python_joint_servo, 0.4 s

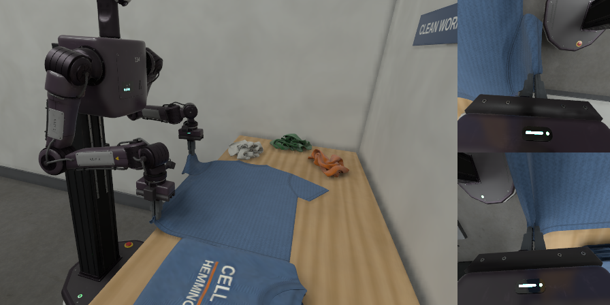R joints -14 8 -4 119 25 -105 -108, 366 -252 847, 0 0 -100, 100 0 0, 3. L joints -33 18 -11 137 48 -101 -117, 277 250 871, 6 0 -100, -100 0 -6, 4. Torso joints 781. Base. Camera 768 -939 1372, -23 91 -36, 96 27 7
right.servo_j([-0.246, 0.131, -0.069, 2.070, 0.437, -1.840, -1.892])
right.gripper.move(0.003)
left.servo_j([-0.571, 0.320, -0.194, 2.384, 0.834, -1.755, -2.044])
left.gripper.move(0.004)
torso.move(0.781)
base.move(0.000, 0.000, 0.000)

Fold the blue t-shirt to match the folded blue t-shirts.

right.servo_j([-0.196, 0.142, -0.072, 2.061, 0.427, -1.882, -1.877])
right.gripper.move(0.000)
left.servo_j([-0.435, 0.352, -0.188, 2.391, 0.784, -1.842, -1.982])
left.gripper.move(0.000)
